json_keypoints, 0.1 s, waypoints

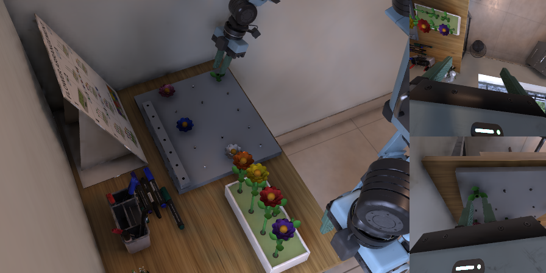R 335 -587 69, 39 9 -92, -23 97 0, 21. L 500 208 466, 0 0 -100, 0 100 0, 110. Base. Camera 812 362 1178, -24 -53 -81, -91 41 -1
{"right": {"points": [288.7, -598.3, 179.4, 339.8, -607.5, 69.3, 330.2, -567.4, 69.2]}, "left": {"points": [500.6, 208.1, 586.3, 500.4, 272.9, 466.2, 500.6, 142.9, 466.4]}, "base": [0.0, 0.0, 0.000]}

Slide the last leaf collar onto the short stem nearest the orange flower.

{"right": {"points": [291.6, -597.8, 155.5, 342.3, -606.6, 45.1, 333.1, -566.3, 45.4]}, "left": {"points": [500.7, 207.1, 586.3, 500.5, 272.1, 466.3, 500.7, 142.1, 466.3]}, "base": [-0.5, -0.3, 0.000]}
